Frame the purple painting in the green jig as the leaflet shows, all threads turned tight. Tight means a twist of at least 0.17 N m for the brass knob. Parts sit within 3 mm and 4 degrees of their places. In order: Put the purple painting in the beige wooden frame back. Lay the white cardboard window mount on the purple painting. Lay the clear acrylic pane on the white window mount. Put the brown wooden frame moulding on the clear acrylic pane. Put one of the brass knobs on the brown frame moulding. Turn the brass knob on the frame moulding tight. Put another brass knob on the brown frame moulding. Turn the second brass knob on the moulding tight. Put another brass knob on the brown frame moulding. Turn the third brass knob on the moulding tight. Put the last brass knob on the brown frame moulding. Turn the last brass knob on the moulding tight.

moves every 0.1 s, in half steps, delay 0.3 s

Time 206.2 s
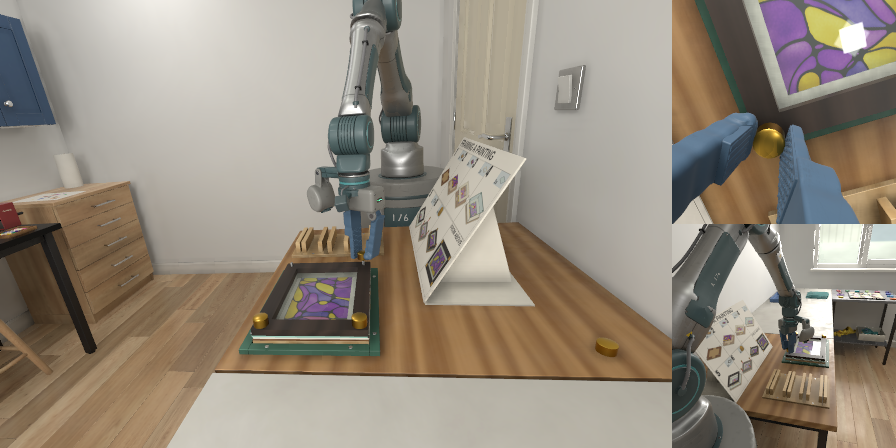C519 R507577413500600500424500565024e530442473

R501500502
hold
hold
R505500503500548500500
R511500507499596498500
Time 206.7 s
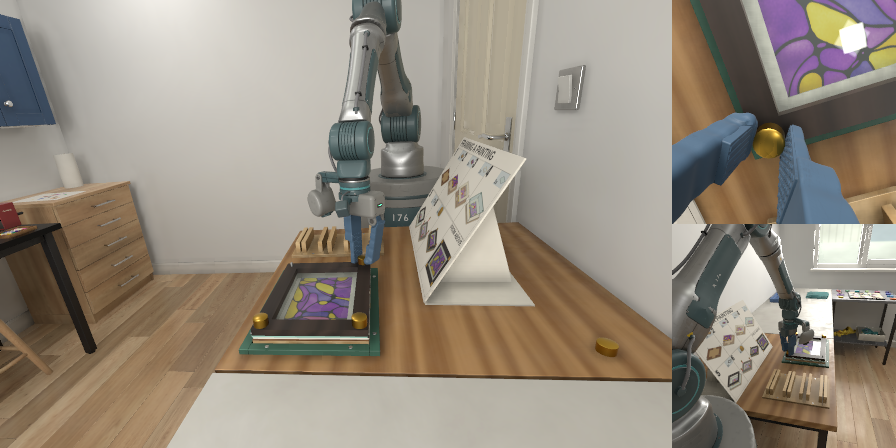C519 R507579413500600500424500565024e529443473

R513500507499618499500
R514500504499620497500
R515500501499620497500
R514500499498620498500
R512500497498620498500
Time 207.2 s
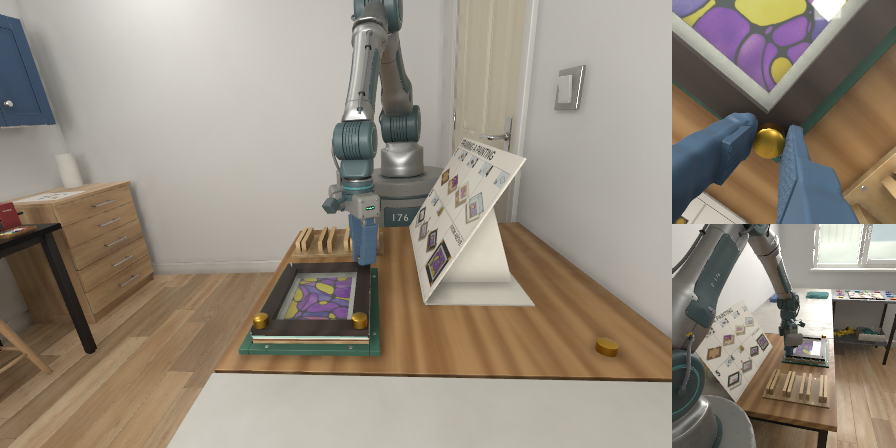C519 R509579414499600500490500599024e531442473

R511500494497620497500
R509500492496618498500
R507500490499618499500
R504500491498620499500
R502500490498620499500
